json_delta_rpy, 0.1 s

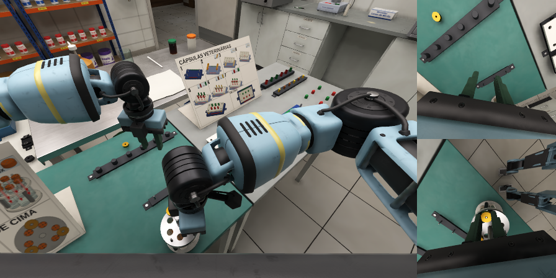R 277 36 102, 0 0 -100, -99 -13 0, 21. L 479 170 151, 0 -1 -100, -12 -99 1, 36. Base. Head 0 47. Camera 120 0 561, 68 0 -73, 0 -100 0

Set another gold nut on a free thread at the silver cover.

{"right": {"grip": 0.00}}
